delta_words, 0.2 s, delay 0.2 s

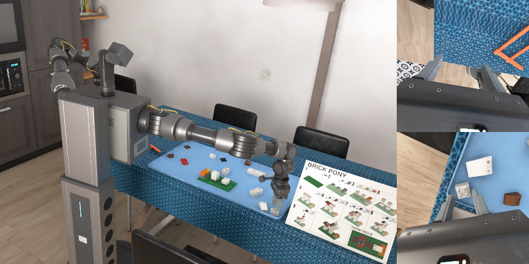R 424 973 1386, 0 100 0, -9 0 100, 39. L -526 838 2053, 0 100 0, 83 0 -55, 85. Base. Camera 1025, 3 41 91, 100 -7 0

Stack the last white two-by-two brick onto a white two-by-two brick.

R down 17 away 1 ccw 1 L right 0 B500500500
